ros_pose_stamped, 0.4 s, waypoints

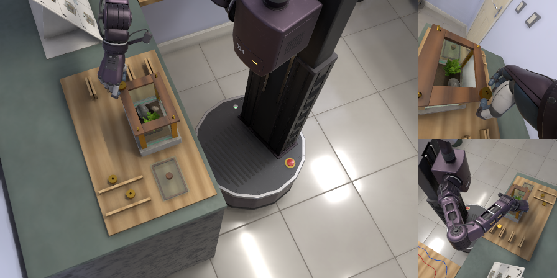R 462 -147 1025, 0 0 -100, 80 60 0, 20, tips 13 17 91, 14 62 92, 5 36 62, -8 34 55, -18 33 50. Base. Camera 697 476 2066, -28 -31 -91, -77 64 2
pose: {position: {x: 0.4617, y: -0.1466, z: 1.0252}, orientation: {x: -0.446, y: -0.895, z: 0.001, w: 0.001}}
gripper: {position: 0.0197}
thumb: {thumb_x: 0.0133, thumb_y: 0.0169, thumb_z: 0.0906}
index: {index_x: 0.0137, index_y: 0.0622, index_z: 0.0917}
middle: {middle_x: 0.0054, middle_y: 0.0362, middle_z: 0.0623}
ring: {ring_x: -0.0083, ring_y: 0.0337, ring_z: 0.0553}
little: {little_x: -0.0180, little_y: 0.0331, little_z: 0.0504}
base: {forward: 0.0000, left: 0.0000, turn_left: 0.000}

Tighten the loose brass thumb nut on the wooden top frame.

pose: {position: {x: 0.4617, y: -0.1465, z: 1.0250}, orientation: {x: -0.447, y: -0.895, z: 0.001, w: 0.002}}
gripper: {position: 0.0124}
thumb: {thumb_x: 0.0143, thumb_y: 0.0219, thumb_z: 0.0906}
index: {index_x: 0.0147, index_y: 0.0572, index_z: 0.0917}
middle: {middle_x: 0.0054, middle_y: 0.0363, middle_z: 0.0618}
ring: {ring_x: -0.0084, ring_y: 0.0341, ring_z: 0.0553}
little: {little_x: -0.0178, little_y: 0.0332, little_z: 0.0504}
base: {forward: -0.0003, left: -0.0001, turn_left: 0.000}
